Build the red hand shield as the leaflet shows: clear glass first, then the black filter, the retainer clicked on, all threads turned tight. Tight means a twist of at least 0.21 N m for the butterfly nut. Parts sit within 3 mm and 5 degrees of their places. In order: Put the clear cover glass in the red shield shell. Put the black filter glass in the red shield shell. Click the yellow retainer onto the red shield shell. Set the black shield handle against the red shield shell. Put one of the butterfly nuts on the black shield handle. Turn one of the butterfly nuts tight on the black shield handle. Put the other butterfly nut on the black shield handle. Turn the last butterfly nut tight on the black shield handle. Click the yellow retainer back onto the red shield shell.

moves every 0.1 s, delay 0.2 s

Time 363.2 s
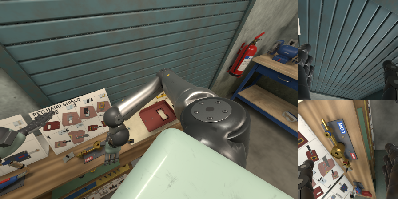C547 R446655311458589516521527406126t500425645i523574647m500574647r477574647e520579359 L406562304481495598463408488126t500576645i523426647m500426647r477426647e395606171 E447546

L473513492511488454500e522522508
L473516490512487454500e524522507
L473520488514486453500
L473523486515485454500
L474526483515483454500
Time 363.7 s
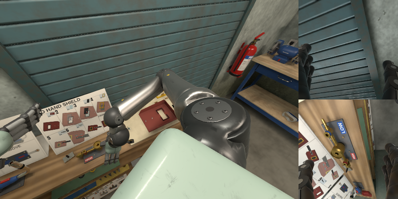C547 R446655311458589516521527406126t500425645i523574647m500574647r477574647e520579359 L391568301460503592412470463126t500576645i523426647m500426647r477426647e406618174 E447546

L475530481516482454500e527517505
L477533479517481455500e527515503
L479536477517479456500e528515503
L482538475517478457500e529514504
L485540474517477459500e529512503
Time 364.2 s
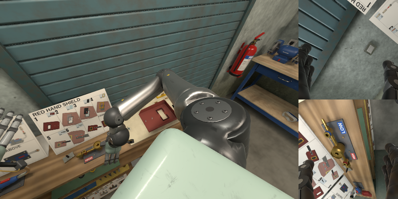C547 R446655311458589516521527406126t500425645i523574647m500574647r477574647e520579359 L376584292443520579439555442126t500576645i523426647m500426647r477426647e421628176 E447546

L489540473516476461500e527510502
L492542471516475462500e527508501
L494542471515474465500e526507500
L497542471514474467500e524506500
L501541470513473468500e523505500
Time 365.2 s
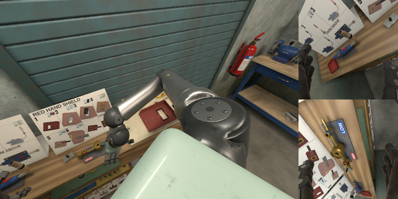C547 R446655311458589516521527406126t500425645i523574647m500574647r477574647e520579359 L369630262442568546577563504126t500576645i523426647m500426647r477426647e452637177 E447546

L511528476506478482500e515500499
L512525479505480484500
L511521480504482486500
L511518482503484487500e511499500
L511515485502486489500e508499500
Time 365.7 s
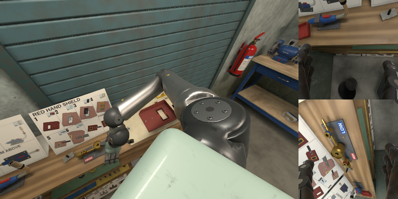C547 R446655311458589516521527406126t500425645i523574647m500574647r477574647e520579359 L375646249454582534584529546126t500576645i523426647m500426647r477426647e463638177 E447546

L509512488502488492500e506500499
L507510490501491494500e505500499
L505507492501493495500
L503503495
L502501498500499499500
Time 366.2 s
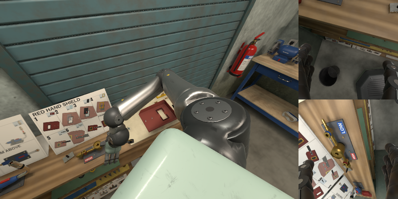C547 R446655311458589516521527406126t500425645i523574647m500574647r477574647e520579359 L380654242462588527574512566126t500576645i523426647m500426647r477426647e469637177 E447546

hold
hold
hold
hold
hold
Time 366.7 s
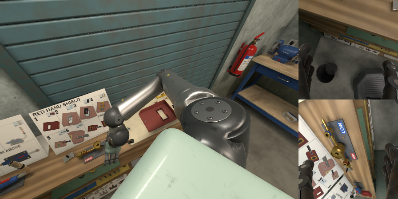C547 R446655311458589516521527406126t500425645i523574647m500574647r477574647e520579359 L380656241463589526572509569126t500576645i523426647m500426647r477426647e470637177 E447546

L501498498
hold
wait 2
B500499499
B501493496
B501484490
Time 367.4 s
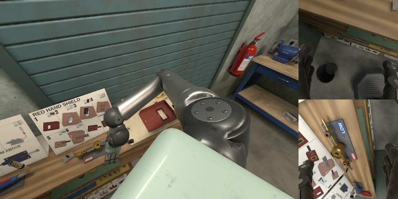C547 R446655311458589516521527406126t500425645i523574647m500574647r477574647e520579359 L381655241463589526572509569126t500576645i523426647m500426647r477426647e470637177 E447546

B502474484
B502465479
B502457474
B502450469
L502499500 B503444465
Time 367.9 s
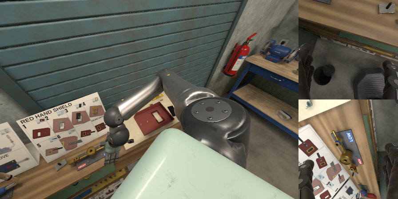C546 R446655312458589516521527406126t500425645i523574647m500574647r477574647e521579360 L381656241464589526572509569126t500576645i523426647m500426647r477426647e471637178 E447546

B503439462
B503436460
B503433458
B503432458
B503433458
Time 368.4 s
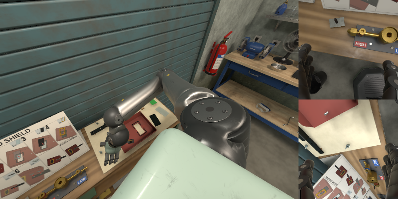C546 R446655311458589516521527406126t500425645i523574647m500574647r477574647e520579359 L381656241464589526572509569126t500576645i523426647m500426647r477426647e471637177 E447546

B503434458
B502438461
B502442464
B503448468
B503454471
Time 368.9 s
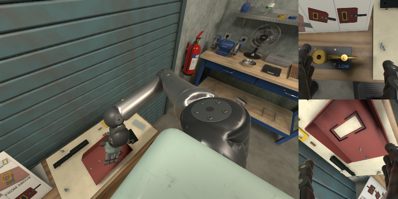C547 R446655310458589516521527406126t500425645i523574647m500574647r477574647e520579358 L381655240463589526572510569126t500576645i523426647m500426647r477426647e470637176 E447546

B502462476
B502471482
B502480487
B501489493
hold
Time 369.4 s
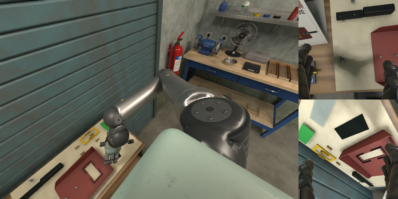C547 R445655310458589516521527406126t500425645i523574647m500574647r477574647e518579357 L380655240463589526572510569126t500576645i523426647m500426647r477426647e469637176 E447546

hold
hold
hold
hold
E502500
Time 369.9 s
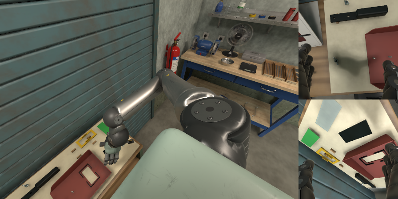C546 R446655311458589516521527406126t500425645i523574647m500574647r477574647e520579359 L381656241463589526572509569126t500576645i523426647m500426647r477426647e470637177 E447546

E517503
E545509
E579516
E610522
E631526
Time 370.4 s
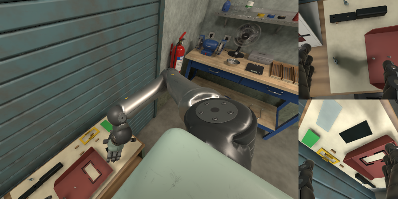C547 R451655314459589519515527405126t500425645i523574647m500574647r477574647e528579357 L382655248465589528576509564126t500576645i523426647m500426647r477426647e466637179 E451547

E638527
E631526
E610522
E578516
hold
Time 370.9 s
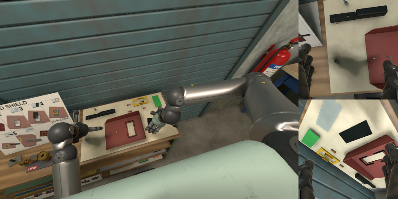C555 R514652328479589540454527416126t500425645i523574647m500574647r477574647e601576315 L418653319490589544599509504126t500576645i523426647m500426647r477426647e443634211 E489554

hold
hold
hold
hold
R499499499
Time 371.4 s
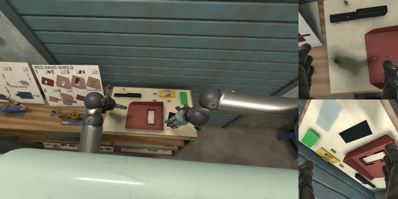C558 R539651322490589544433527431126t500425645i523574647m500574647r477574647e620575286 L445651338502589545597509477126t500576645i523426647m500426647r477426647e440633228 E504557

hold
Ri500502499r500502499
Ri500509496r500509496
Ri500514493r500514493
Ri500519489r500522487
Ri500515491
Ri500513491r500513491
Ri500509493r500508493
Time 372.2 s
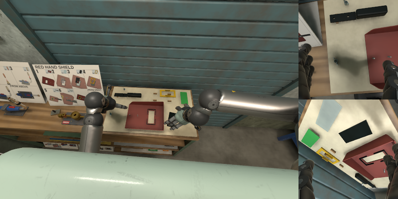C558 R539651322490589544433527431126t500425645i523587640m500574647r477588640e620575286 L445651338502589545597509477126t500576645i523426647m500426647r477426647e440633228 E504557

Ri500507494
hold
R500498499499501500500t500503500m500497500r500502499
R502495500498503501500t500507500m500494500e500492504
R505496502496505502500t500509500m500491500e502488503
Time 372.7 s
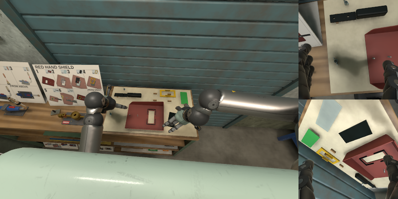C558 R539651322490589544433527431126t500424645i523602630m500574647r477602629e620575286 L445651338502589545597509477126t500576645i523426647m500426647r477426647e440633228 E504557

R508501503495507503500t500510500m500490500e504489499
R510506504494508503500t500510500m500490500e505493497
R511509505494508502500t500508500m500489500
R511510505494508502500t500506499m500489499
R510511504494508502500t500506499m500489499
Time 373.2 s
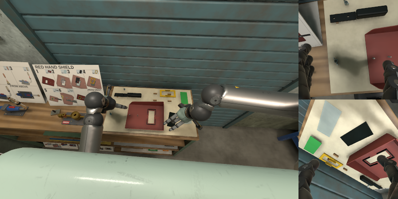C558 R543651323491592538425519437107t500436646i523602629m500561647r477603629e622571286 L445651338502589545597509477126t500576645i523426647m500426647r477426647e440633228 E504557

R511511504493509502500t500506499m500490499
R511511505493509502500t500507500m500489495
R511511505494509502500t500508500m500489491
R510512504494509502500t500509500
R511512504493509501500t500510496m500496493
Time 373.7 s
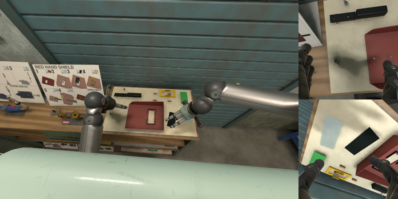C558 R549658326493596528415509448081t500445645i523602629m500544645r477603629e623571284 L445651338502589545597509477126t500576645i523426647m500426647r477426647e440633228 E504557

R511511505493509501500t500509493m500496493
R510511505494509501500t500509491m500497495
R510511505494510500500t500506492
R510511505494510500500t500504494
R510511504494509500500t500502496
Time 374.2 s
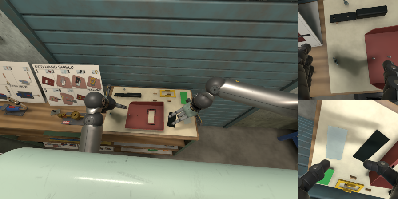C558 R555665329494598517407501462057t500459640i523602629m500533633r477603629e622573284 L445651338502589545597509477126t500576645i523426647m500426647r477426647e440633228 E504557

R510511503494508500500t500502496
R509510503495508500500t500501502i500499501m500496499r500499501
R507509503496507500500t500498502i500501500m500501500r500499500
R506508502496506499500t500501500m500499500
R505508502496506499500t500501497m500502500r500501499
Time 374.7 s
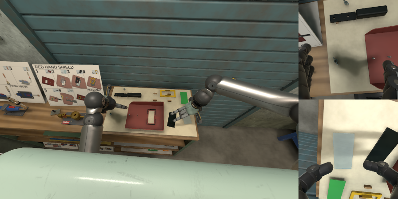C558 R561671331496600506402497478050t500465632i523602629m500532632r477603629e620575286 L445651338502589545597509477126t500576645i523426647m500426647r477426647e440633228 E504557

R502507501497505499500m500501500r500502498
R500505500498504500500
R500502500r500504496
R500500499r500503497
Rr500503498
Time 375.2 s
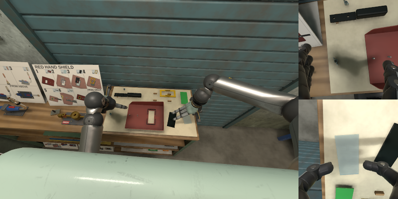C558 R563675332497600500401497489050t500465631i523603629m500533632r477599632e617577287 L445651338502589545597509477126t500576645i523426647m500426647r477426647e440633228 E504557

hold
R499505502r500504496
R497516506500500499500r500502498
R496523506
R497522504
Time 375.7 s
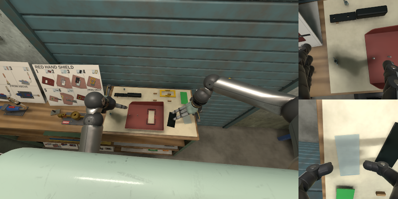C558 R563677333496600500401496489050t500465630i523603629m500533632r477601631e617577288 L445651338502589545597509477126t500576645i523426647m500426647r477426647e440633228 E504557

R499515502
R500506499
hold
hold
hold
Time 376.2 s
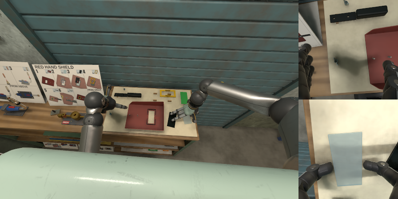C558 R562686335497600500401497489050t500465630i523603629m500533632r477602629e613582289 L445651338502589545597509477126t500576645i523426647m500426647r477426647e440633228 E504557

hold
hold
R499499500
hold
hold
R499499499
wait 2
R499501499e498498503
R500503499t500501499m500499499
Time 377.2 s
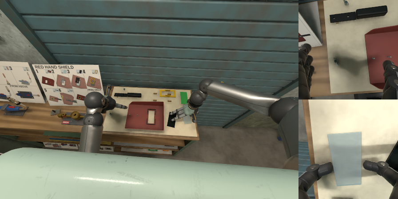C558 R562686335497600500401497489050t500465630i523603629m500533632r477602629e613582289 L445651338502589545597509477126t500576645i523426647m500426647r477426647e440633228 E504557

R500503499t500505499m500495499
R499503499
hold
Rt500499502m500499500
Rt500501501i500497503m500496499r500498502
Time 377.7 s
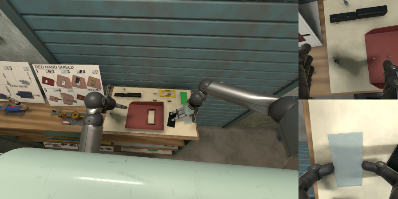C558 R562687336498600500401498489045t500467629i523603629m500530631r477602629e612582290 L445651338502589545597509477126t500576645i523426647m500426647r477426647e440633229 E504557

Ri500495505r500494505
R499501499t500501500i500494505
R499500499i500495504r500494505
R499499499t500502499i500495504r500494505
R500497499i500494505r500494505
R500494499
R500492498t500502499i500496503r500497502
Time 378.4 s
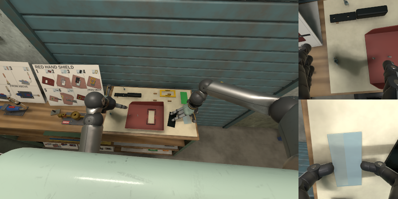C558 R562686335497600500401497489044t500467629i523599633m500528630r477598633e612581290 L445651338502589545597509477126t500576645i523426647m500426647r477426647e440633228 E504557

R500493499i500499500
R500496499i500501499r500499500
Rm500497499r500497502
Rr500496503
R500498499
